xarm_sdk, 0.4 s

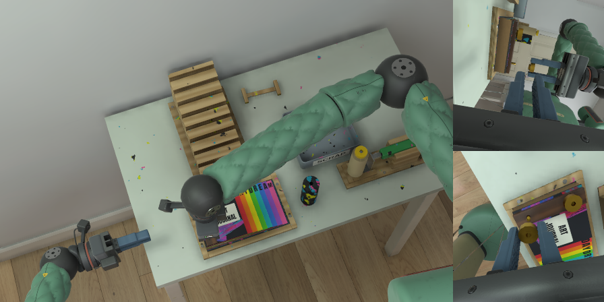R 500 312 106, 0 0 -100, 99 -15 0, 25. L 531 460 84, 3 -100 0, 0 0 100, 12. Base. Camera -30 371 1708, 40 -9 -91, -30 -95 -4
right.set_servo_cartesian([499.6, 311.8, 105.8, -179.9, 0.0, 81.6])
right.set_gripper_position(191)
left.set_servo_cartesian([531.3, 459.8, 83.6, 90.1, -0.2, 2.0])
left.set_gripper_position(96)
base.move(0.0, 0.0, 0.0)

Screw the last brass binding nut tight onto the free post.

right.set_servo_cartesian([499.6, 310.8, 81.2, -179.9, 0.1, 83.0])
right.set_gripper_position(4)
left.set_servo_cartesian([531.1, 460.3, 83.3, 90.0, -0.2, 2.0])
